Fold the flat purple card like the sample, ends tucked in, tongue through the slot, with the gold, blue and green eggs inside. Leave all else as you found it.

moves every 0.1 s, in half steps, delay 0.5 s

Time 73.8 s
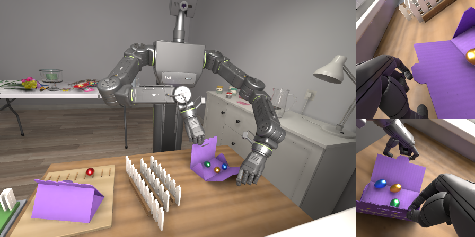C520 R529582398522593528533519408000t512534604i514542604m505538553r492535547l482535542e436540420 L567602371496600505566499575031t512491591i513431591m505463562r491467556l482467550e594533454

L490482535503494503500
L477472535505500509500e521480516
L471466537509504513500
L467464541510508518500
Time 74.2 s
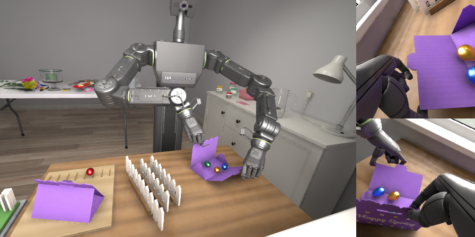C520 R529582398532593516535504406000t512535604i514543605m505538553r492535547l482535542e432543423 L572602379494600503551500586031t512491591i513431591m505463562r491467556l482467550e607529463

L464468547511508519500
L462476548511508519500
L462484548513508518500m500500501
L464492547514508520500
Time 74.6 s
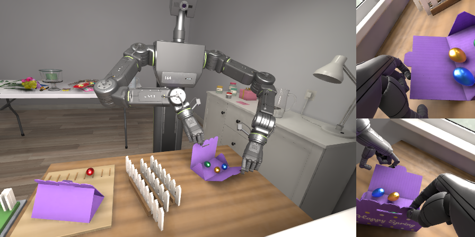C520 R530582398532593515535503406000t512535604i514543605m505538553r492535547l482535542e431543423 L571599385492600504547500588031t512491591i513431591m505463562r491467556l482467550e611526466

L464498544514508520500m500500502
L465506543511506517500
R501506502 L468510540506506510500
R505508496 L473512536504504507500e503504510
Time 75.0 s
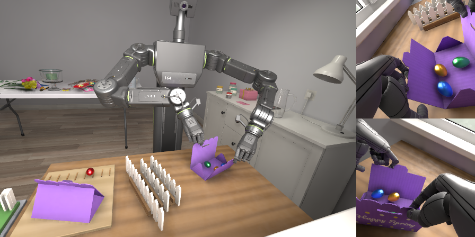C520 R529582398532593515534503406000t512535604i514543605m505538553r492535547l482535542e431543423 L564593392481598510551500586031t512491591i513430591m505463561r491467556l482467550e614524470

R509508489 L479512528
R508508491 L486508517i500500501
hold
hold
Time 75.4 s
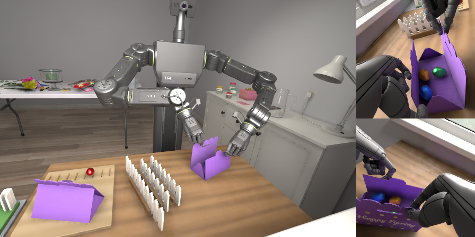C520 R529582398532593515534503406000t512535604i514543605m505538553r492535547l482535542e431543423 L558592401471594519554500584031t512491591i513430591m505463563r491467556l482467550e615526473

hold
hold
R500506500 L497502503
R505508496
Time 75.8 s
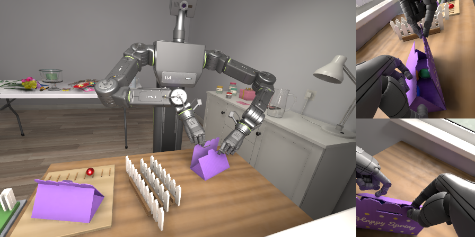C520 R531582396532593515535503406000t512536603i514543605m505538553r492535547l482535542e433543422 L554595406469593521556500583031t512491591i513430591m505463563r491467556l482467550e616527475

R508508491 L497502503
R511508488
R510508487
R510508487500500500500t506520490i504479489r499501500
